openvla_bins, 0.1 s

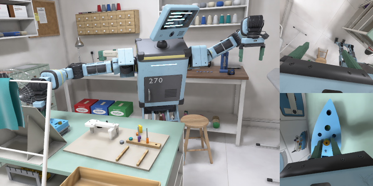R -542 151 1229, 5 95 30, 5 -30 95, 28. L 651 -200 1254, 5 95 31, -100 7 -5, 110. Base. Camera 1460, -5 -95 -31

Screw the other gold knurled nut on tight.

128 128 128 126 86 113 66 128 128 128 128 128 128 255 128 128 128
